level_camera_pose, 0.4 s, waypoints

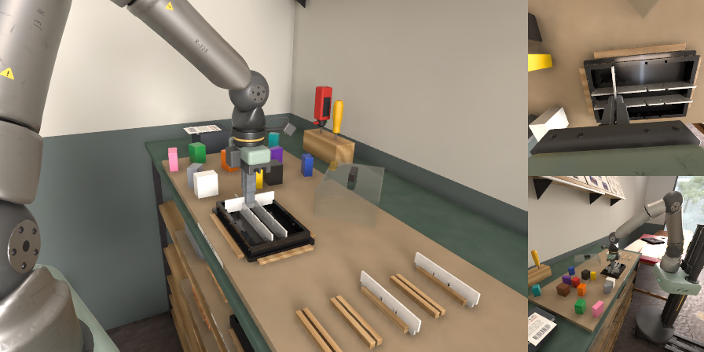R -28 335 676, -1 100 0, 44 0 -90, 2. Base. Camera 401, 1 39 92, 100 -1 0
R493584419499600500544500410002 B500500500

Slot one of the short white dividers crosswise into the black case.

R493585419499600500544500410000
